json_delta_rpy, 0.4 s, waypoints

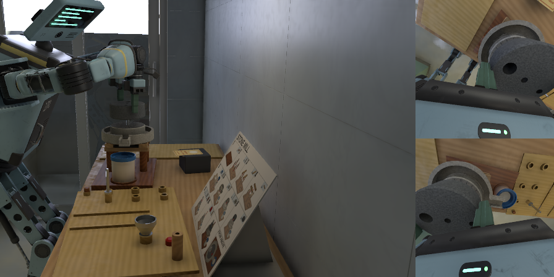R 479 -220 1070, 0 -1 -100, 37 -93 1, 0. L 413 -76 1070, -1 4 -100, 37 -93 -5, 0. Base. Camera 565 -1810 1358, 12 96 -24, 99 -12 3

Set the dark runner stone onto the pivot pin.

{"right": {"position": {"x": -5.6, "y": 13.0, "z": -1.7}, "rotation": {"roll": 1.4, "pitch": 0.3, "yaw": 0.6}}, "left": {"position": {"x": 2.8, "y": -9.7, "z": -0.3}, "rotation": {"roll": -1.4, "pitch": -0.8, "yaw": -0.2}}}
